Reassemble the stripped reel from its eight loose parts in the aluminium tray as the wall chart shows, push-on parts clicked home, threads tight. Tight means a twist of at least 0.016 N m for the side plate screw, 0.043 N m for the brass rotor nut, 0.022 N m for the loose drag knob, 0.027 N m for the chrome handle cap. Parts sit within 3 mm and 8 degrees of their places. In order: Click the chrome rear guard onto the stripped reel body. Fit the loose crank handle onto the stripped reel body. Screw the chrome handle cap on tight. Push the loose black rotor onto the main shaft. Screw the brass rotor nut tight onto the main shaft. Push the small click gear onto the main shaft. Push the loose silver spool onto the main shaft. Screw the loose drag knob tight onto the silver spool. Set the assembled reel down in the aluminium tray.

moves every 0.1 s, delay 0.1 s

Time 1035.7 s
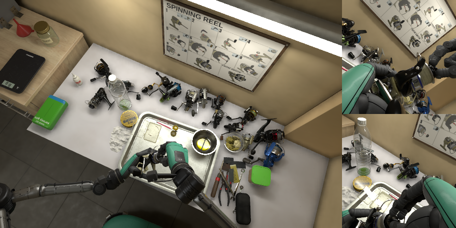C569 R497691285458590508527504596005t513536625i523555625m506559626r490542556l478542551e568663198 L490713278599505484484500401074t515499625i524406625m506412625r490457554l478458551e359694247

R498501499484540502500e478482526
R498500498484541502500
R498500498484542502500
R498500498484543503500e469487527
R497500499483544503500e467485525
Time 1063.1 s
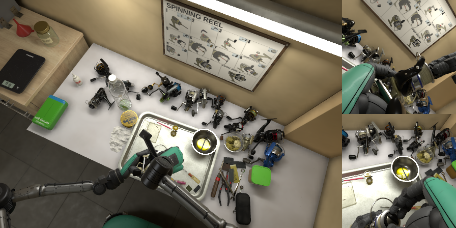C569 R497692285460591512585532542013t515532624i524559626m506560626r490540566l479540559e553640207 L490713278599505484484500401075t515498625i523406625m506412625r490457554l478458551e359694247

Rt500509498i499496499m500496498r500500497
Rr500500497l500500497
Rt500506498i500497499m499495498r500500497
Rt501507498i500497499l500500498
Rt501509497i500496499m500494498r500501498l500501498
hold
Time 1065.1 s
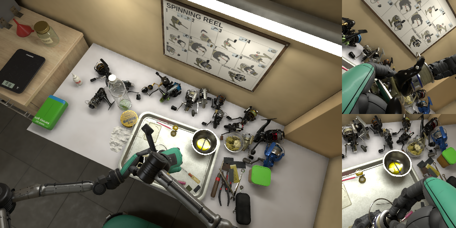C569 R497692285461591512590535525006t514536623i524556625m507559626r490543556l478542551e549638210 L490713278599505484484500401075t515498625i523405625m505412625r490457554l478458551e359694247

R499500500497509501500
R499500500497508501500
R499501500497508501500 Lt501462496i499529499
R499501500497508500500
R499500500498506500500
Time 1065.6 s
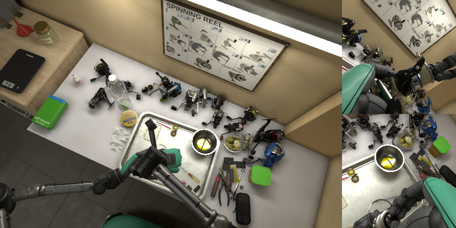C569 R496692285462591513592537510006t512537623i524556625m507559626r490543556l478542551e546639212 L490713278599505484484499401074t515498625i523406625m505412625r490457554l478458551e359694247

Li498527500
hold
hold
R500500500498504501500 Li499528499
R499500501497507501500
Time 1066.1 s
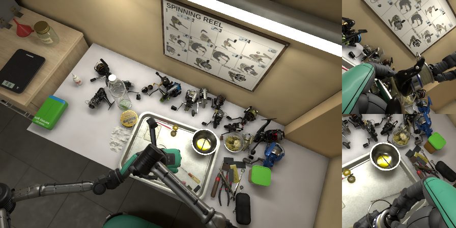C569 R497692285462592513592538505006t511537623i524556625m507559626r490543556l478542551e545639213 L490713278599505484484499401074t515498625i523406625m505412625r490457554l478458551e359694247

R499500501496509501500
R499500501497509500500
R499500500497509500500
R499500500497509501500
R499500500496509501500
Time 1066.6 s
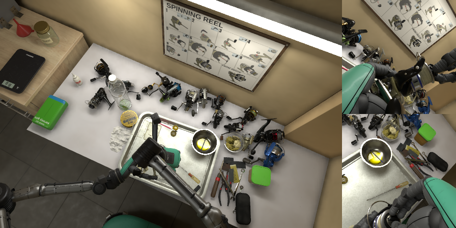C569 R496692285463592513592538489006t511537623i524556625m507560626r490543556l478542551e542639215 L490713278599505484484499401074t515498625i523406625m506412625r490457554l478458551e359694247

R500501500497509501500
R499501500498506500500
R499500500499503500500
hold
hold
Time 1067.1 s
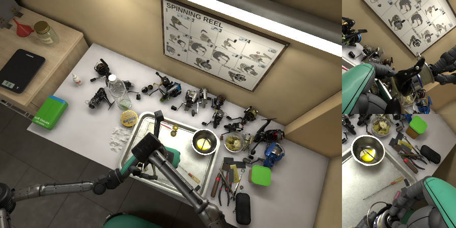C569 R496692285464592512590538480006t510537623i524556624m507560626r490543556l478542551e540640216 L490713278599505484484499401074t515498625i523406625m506412625r490457554l478458551e359694247

hold
R500500500501499500500t506512496i498496498m499491496r500500501
R500500500502497500500t506505499i499501500m499496498r500498503l501499503
R500499500502495500500t505496501i500506501m499502499r500499505l501497505
R500499499503493500500t505493501i501508501m499504499r500499505l500498504
R500499500505486499500t503492502i501508501r500499504e509497493
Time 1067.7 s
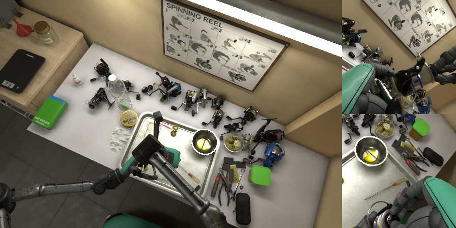C569 R496691285463592513591539487011t514535623i524561625m506562625r490541561l478539555e542639215 L490713278599505484484500401074t514498625i524406625m506412625r490457554l478458551e359694247

R501500500508479498500t502493501i500503500m500503500r500500502l500500502 Lt503462497i498529500
R501500499510474498500t501497501m500501500r500500502
R501500499510475499500t499500500r500500502l501500502
R500500499507483499500t499501500r500500502l501500502
Rt499504500i500498500m500498500r500499502l501500502
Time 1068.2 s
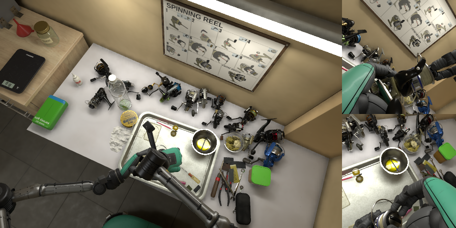C569 R497692285461591512590535527020t515529625i524564625m506564625r490541564l479539558e550640210 L490713278599505484484500401075t514499625i523406625m506412625r490457555l478458551e359694247

R499500500t500506500i500495500m500496500
Rt500506500m500496500 Lt505461496
R500500500t500500499i500495500m500501500
Ri500495500m500501500
Ri500495500
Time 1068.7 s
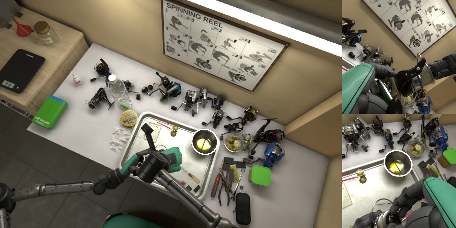C569 R497692285461591512590535528014t515531624i524558626m506563625r490540566l479539559e550640210 L490713278599505484484500401074t514498625i523406625m506412625r490457554l478458551e359694247

Ri500494500
Ri500494500
Rt501507499i499496499m500496499
Rt501510498i498495497m500495498r500500498l500500498
Rt501511497m500494498 Lt506462496
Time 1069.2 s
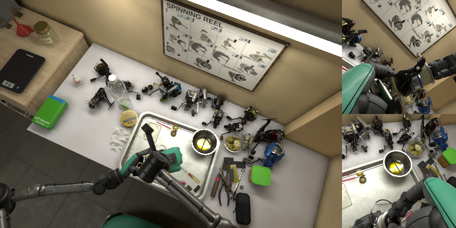C569 R497691285461591513590534528007t515535623i524553626m506560624r490540565l479539559e550640210 L490713278599505484484500401074t514498625i523406625m506412625r490457554l478458551e359694247

Rt501509498i499495498r500500497l500500498
Rt501509497m500495498r500501498l500501498
Rt501510497i498493498r500501498
Rt501511496i498493497m500494498r500501498l500501498
Rt501513496
Rt501514495i498492496m500493497r500501498
hold
Rt502516494i498491496m499492496l501500499
hold
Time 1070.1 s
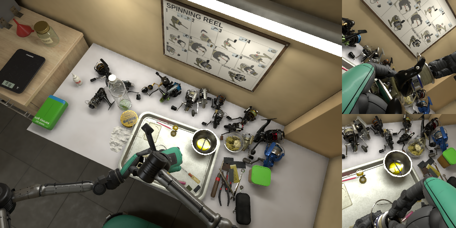C569 R497691285461591513590535528006t515536624i524553625m506560625r490542560l479540554e550640210 L490713278599505484484500401075t515498625i523406625m506412625r490457554l478458551e359694247

Rt502518493i497490496m499491496r500500499
hold
R499501499499502500500t502520492i497489496m500490496l500500499e496496501
R499501498497507501500
R499501498496511501500t503522491i497488495m500489495r500501499
R499501499495512501500
R499501499495512501500t504524489i496488494m499488494r500501498l500501499
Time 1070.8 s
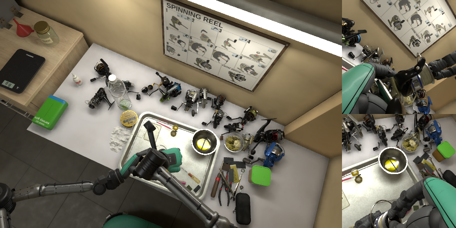C569 R497691285461591513592537515005t513536623i525552625m507560625r490542559l479540553e547638211 L490713278599505484484500401074t515498625i523406625m506412625r490457554l478458551e359694247

R499501498495513501500 Li498530499
R499500498495513501500t506526488i496488494m499487493l500501499
R499500499495513501500
R499500499495512501500t507527488i495487494m498485493l500500499
R499501499495513501500t508528487r499500499 Lt507461496i498528499m499508500
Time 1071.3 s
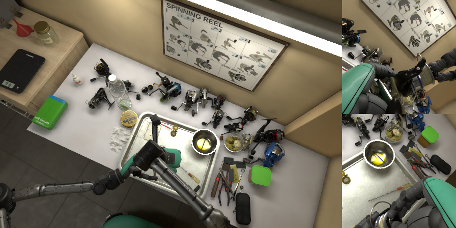C569 R497692285463592514592538492004t509537623i524551624m507561625r490543557l478542552e543639214 L490713278599505484484500401075t514499624i524407625m506412625r490457554l478458551e359694247

R498501499495513501500
R498501498494513501500
R498501498495510501500
hold
hold
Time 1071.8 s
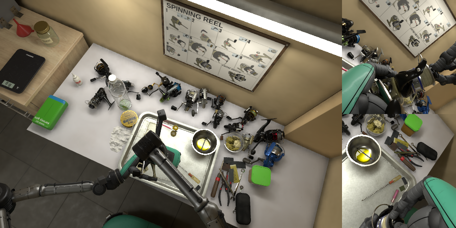C569 R497692285464592513588538473003t506537622i521550624m505561625r490543556l478541551e539640217 L490713278599505484484501401075t513500624i524407625m506412625r490457554l478458551e359694247

R498500497500500501500t512526489 Lt510460497i497528499
R498500497501499501500t511519493i500493496m500489495r500500502l501499501
R497500496501498500500t510503499i502507500m501498498r501497504l501498503
R498500496501498500500t509492502i502513501m501504500r500498508l501498507
Rt507489502i501515501m500505501
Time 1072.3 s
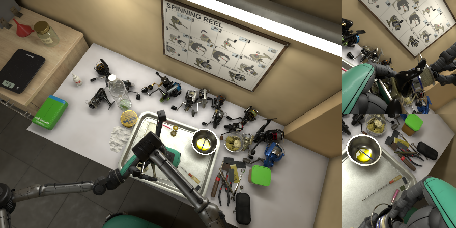C569 R496691284464592514589538475008t514536623i523557625m506562624r490540561l479539555e540640216 L490713278599505484484501401075t516499625i523407625m505412625r490458554l478458550e359694247

R500498498501499500500t503488502i501513501 Li498526500
R502493498t501490501i500506500r500500502l500500502e501493496
R505485498502497500500t500496500i500501500r500500502
R509477498507483499500t499501500i500498500
R511474497512468497500t499503500 Lt502462496
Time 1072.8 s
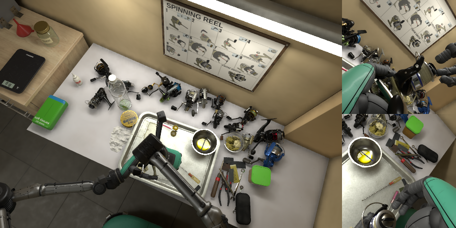C569 R498686284463592515591539485027t516525624i524567625m506567626r490540566l478539559e543637213 L490713278599505484484500401075t519498625i523405625m505412625r490458554l478458550e359694247

R510481498515460496500
R505492499514461496500e529501476 Lt501462496i498529499
R501499500509474498500
R499499500504489499500
Lt501462496i498527500m500508500
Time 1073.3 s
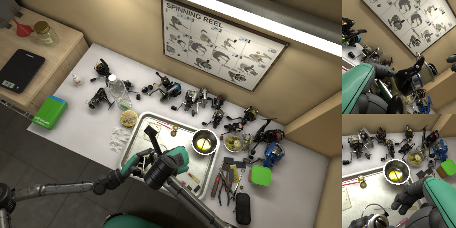C569 R501682283460591513586532539024t515527624i524566625m506567626r490540566l478539559e554636204 L490713278599505484484500401074t518498625i523406625m505412625r490457554l478458550e359694247

hold
R500500499
R506498497 Lt501462496i498528500
R517493494
R524490492 L501502502502502503500
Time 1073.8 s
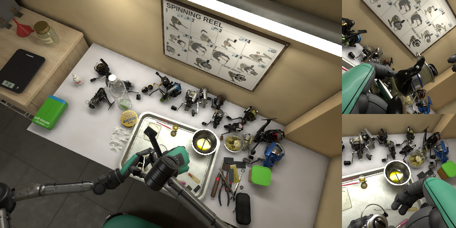C569 R503681283461591513587532539024t515527624i524566625m506567626r490540566l478539559e556636202 L490713278599505484484500401074t516498625i523406625m505412625r490457554l478458551e359694247

R525491491 L504506506505505509500i498530499
R522497491500496499500t500494500i500506500m500505500 L505509510508507513500
R519502493501489497500t500492500i500508500m500508500 L505511512508508515500
R515508495502484495500 L505512512508508515500i498528500
R512510496502482494500e512506487 L506511511509509515500
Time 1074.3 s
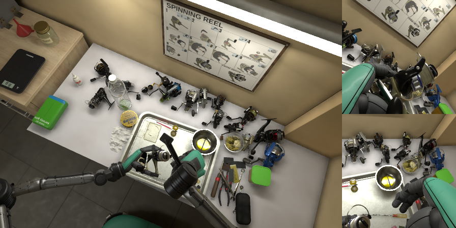C569 R514680279462592510582528550038t515520624i524573625m506574626r490540566l478539559e564639195 L492719283593527475472506404074t516498625i523406625m505412625r490457554l478458551e362688252

R510513496502481494500e512506486 L506511511509509515500
R510513496502481495500 L506511511509508515500t501462496i498530499
R510514496502481495500 L506512511509508516500e523459520
R510513496502482495500 L506511511509508516500e526458518
R510513496503481495500 L506511512509508516500e528460515
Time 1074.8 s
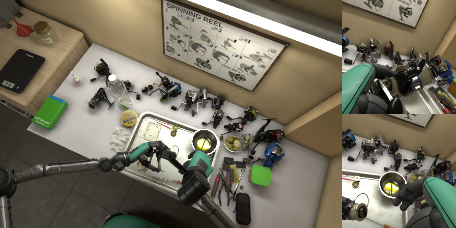C569 R519687277470595502564519575040t515519624i524574625m506575626r490540566l478539559e569643188 L494727288578554468456511411075t514499625i523406625m506412625r490457555l478458551e372672261

R510513496503481495500 L506511511509508515500e529465512
R510513495502481494500 L506511511509508515500e533468511
R510513496502482494500 L506511511509508515500e533469508
R510513496503482495500 L507512510509508515500
R510513496503482495500 L507511510509509515500
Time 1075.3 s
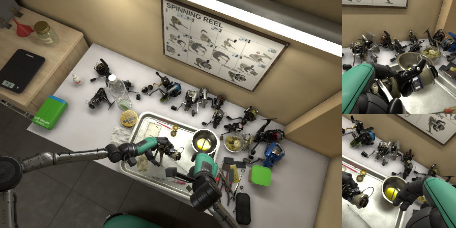C569 R525694275479598498538510592040t515519624i524574625m506575626r490540566l478539559e574649182 L496734294557576468441510420075t514499625i523406625m506412625r490457555l478458551e387657266

R510513495502481495500 L507512509509508515500t504462497i498529500
R509513495502481495500 L507512510509508515500
R509513496502482495500 L506513508507506512500
R510514496503482495500 L503516504
R510513496503481495500 L500518501501501502500
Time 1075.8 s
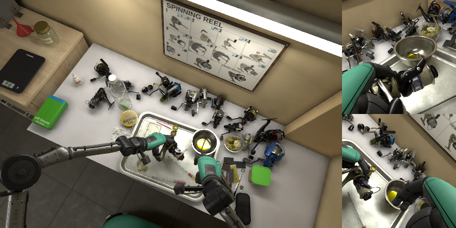C569 R531701273489599497507504600040t515519624i524574625m506575626r490540566l478539559e577654176 L499742298535589472430505429075t514499625i523406625m506412625r490457554l478458551e401652267

R509513495503481495500 L500519500
R509512495502481494500 L500514500
R510513495502482494500e503505491 L500508499
R508510497502486496500e502502493
R504505498501492498500
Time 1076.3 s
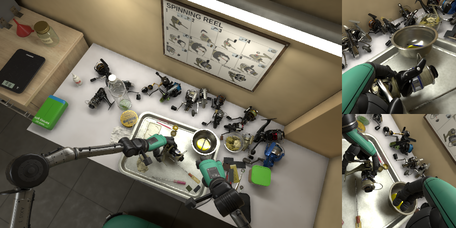C569 R536707271499600500476500597040t515519624i524574625m506575626r490540566l478539559e579658172 L499748298535589471430505429075t514499625i523406625m506412625r490457554l478458551e402657268

R501501499
Lt505461497i498529499
hold
hold
L500501500i498527500
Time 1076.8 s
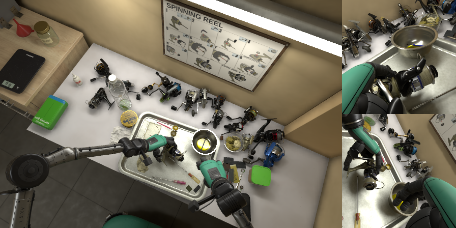C569 R536708271500600500474500597040t515519624i524574625m506575626r490540566l478539559e579658172 L498748298535589472430505429075t515499625i523406625m506412625r490457554l478458551e402657268

L500504500
L499506500
L499506500i498529499
hold
hold
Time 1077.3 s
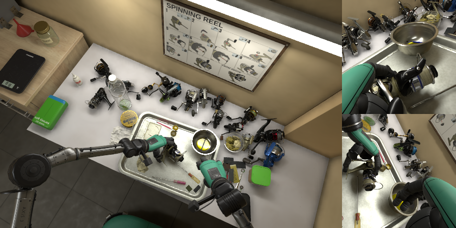C569 R536708271500600500474500597040t515519624i524574625m506575626r490540566l478539559e579658172 L498751298535589471430505429075t515499625i523406625m506412625r490457554l478458551e403659268

Li498527500
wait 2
L500500499i498529499
L500501499
hold
Li498527500
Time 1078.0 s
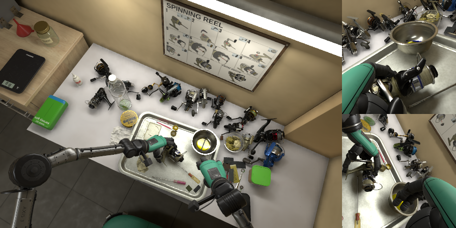C569 R536708271500600500474500597040t515519624i524574625m506575626r490540566l478539559e579658172 L498752298535589471430505429075t515499625i523406625m506412625r490457554l478458551e403659268

hold
L500499500
Li498529499
hold
L500500500
L500501500i498527500
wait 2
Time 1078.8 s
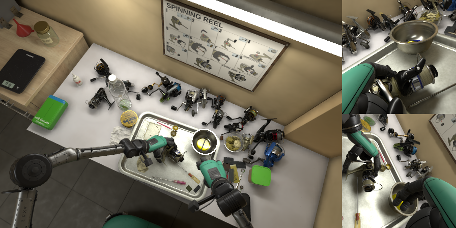C569 R536708271500600500474500597040t515519624i524574625m506575626r490540566l478539559e579658172 L498752298535589471430505429075t515499625i523406625m506412625r490457554l478458551e403660268

L499501500
L500502500i498529499
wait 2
L500501499t502471499i498520501m500506500
L500500499t501490501i499507501m500502500
L500499499t500501500i500499500m500499500r500500499
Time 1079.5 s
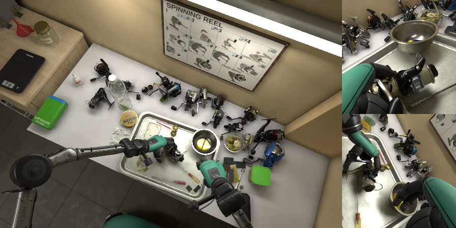C569 R536708271500600500474500597040t515519624i524574625m506575626r490540566l478539559e579658172 L498752298535589471430504429076t516499625i523405625m506411625r490457554l478458551e403660268

L500498499i500501500r500500499
Lt500501500i500501500r500500501
L500498500i500500501m500499500r500500501
Lt500500501i500499500m500498500
Li500499501
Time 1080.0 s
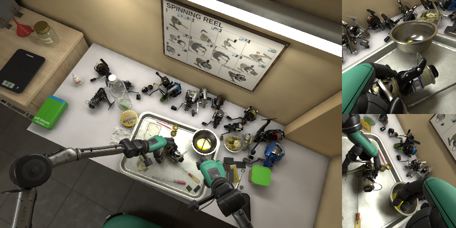C569 R536708271500600500474500597040t515519624i524574625m506575626r490540566l478539559e579658172 L498752298535589471430505429083t516504624i524403625m506409625r491458555l478458551e403660268

hold
Lt501498500
Lt500499500r500502509l501503508
Lt500496501i500503501m500502500r500502508l500501504
Lt500499500i500501500m500501500r500500501l500500501
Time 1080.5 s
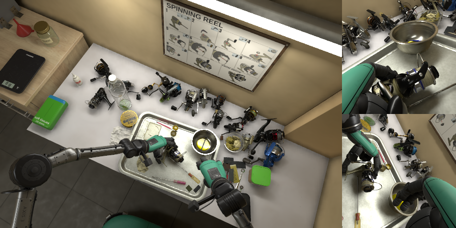C569 R536708271500600500474500597040t515519624i524574625m506575626r490540566l478539559e579658172 L498752298535589472430505429085t515505625i524401626m506408625r491460561l479460556e403660268

Lt500501500i500499500m500499500r500499496l499497497
Li500498500m500498500
Lt500502500i500497500m500497500l500499499
Lt500502500i500497500m500497500r500499498l500500499
Lt500504499i500496499m500492500r500500499l501501500
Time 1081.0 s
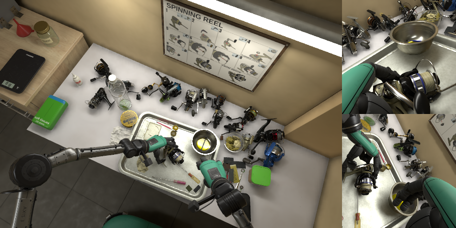C569 R536708271500600500474500597040t515519624i524574625m506575626r490540566l478539559e579658172 L498752298535589472430505429091t515508624i524398625m506405625r491458557l478458552e403660268

Lt500504499i500497499m500488500r500501502l501502502
Lr499502507l500501502
Ll501502504
Li500499500r500500503l500501503
Lt500501500r500500502
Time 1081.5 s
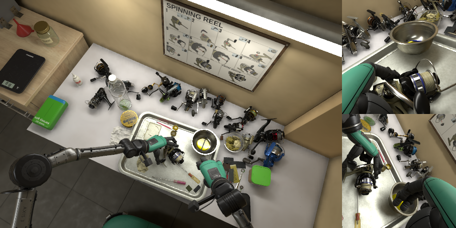C569 R536708271500600500474500597040t515519624i524574625m506575626r490540566l478539559e579658172 L498752298535589472430505429096t515512623i524395625m506393625r490460563l478460556e403660268

Lr500500502l500500502
hold
Lr500500502
Ll500500501
hold
hold
Ll501500501
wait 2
L497493502
L495487504
L493482505
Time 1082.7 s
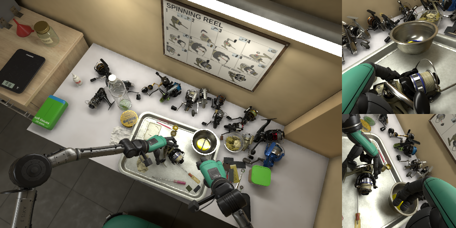C569 R536708271500600500474500597040t515519624i524574625m506575626r490540566l478539559e579658172 L498750298535589472430505429096t515512623i524396625m506393625r490460566l479460559e401658268

L493482504500500500500
L492476505
L491470506e482488496
L491465507
L490465507
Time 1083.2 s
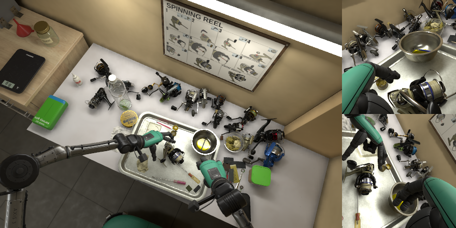C569 R536708271500600500474500597040t515519624i524574625m506575626r490540566l478539559e579658172 L494739301535589472430505429096t515512623i524396625m506393625r490460566l479460559e394653266

L488467505
L484469504e475494493
L477473503e471495492
L470477502e466499490
L464482500e461505488
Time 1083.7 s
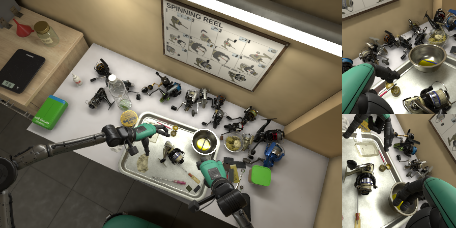C569 R536708271500600500474500597040t515519624i524574625m506575626r490540566l478539559e579658172 L486723304535589472430505429096t515512623i524396625m506393625r490460566l479460559e382649263

L461483499e458510486
L459484498e458512483
L458484498
L458485498
L462485499
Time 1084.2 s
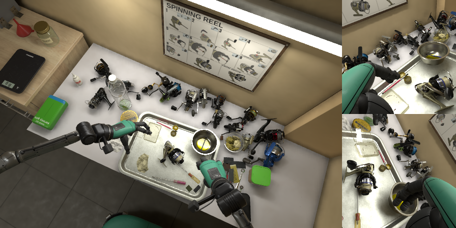C569 R536708271500600500474500597040t515519624i524574625m506575626r490540566l478539559e579658172 L466715303536589472430506429096t515512623i524396625m506393625r490460566l479460559e362654254

L476491499
L490496500
hold
hold
hold
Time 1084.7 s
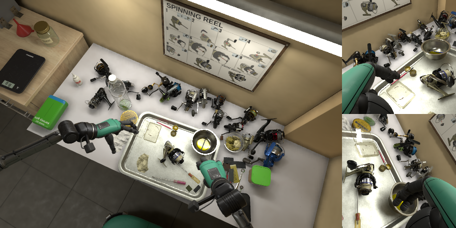C569 R536708271500600500474500597040t515519624i524574625m506575626r490540566l478539559e579658172 L458712303535589472430505429096t515512623i524396625m506393625r490460566l479460559e357655250

hold
L519507495506498504500e511494508
L539514489512497508500e523490516
L551517485515497510500e534489522
L552517485516496510500e541491524
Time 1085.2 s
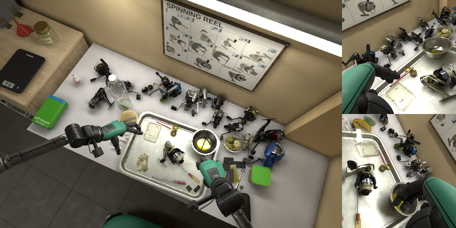C569 R536708271500600500474500597040t515519624i524574625m506575626r490540566l478539559e579658172 L467716301529594481431507428096t515512623i524396625m506393625r490460566l479460559e365652255

L551517486516496509500
L551517485516496509500
L547518487516496509500
L541519488516496508500t500498501i500501500m501503500e554504515
L530520492511497505500e541508510
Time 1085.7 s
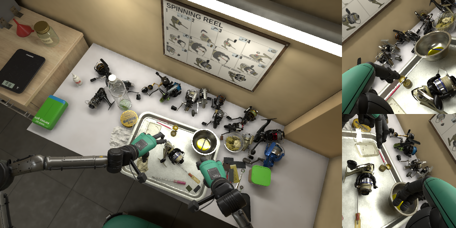C569 R536708271500600500474500597040t515519624i524574625m506575626r490540566l478539559e579658172 L490725295513599508434515427096t515512623i524396625m506393625r490460566l479460559e390652266

L519521495e526511506
L508523498i500497499
L502523499
L500516499
L500506500
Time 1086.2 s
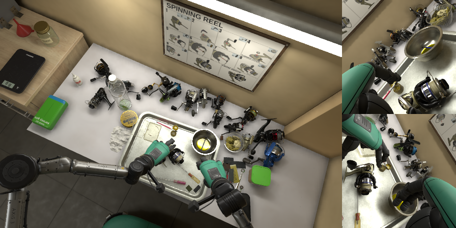C569 R536708271500600500474500597040t515519624i524574625m506575626r490540566l478539559e579658172 L496736294510598515435518426096t515510624i523400626m507396625r490460566l479460559e398658268

hold
hold
hold
L500506502t500502499i500495498m500498500
L501513504
L501518505
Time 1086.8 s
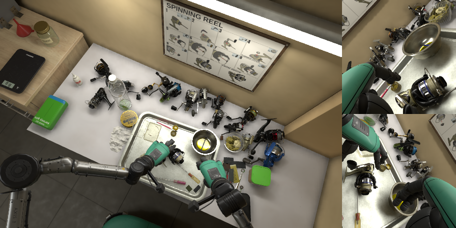C569 R536708271500600500474500597040t515519624i524574625m506575626r490540566l478539559e579657172 L496738294510598515435518427096t515511623i523399626m507395625r490460566l479460559e398660268

L501517506
L500514504e504507501
L501511503e504504501
L501510501
L501510501
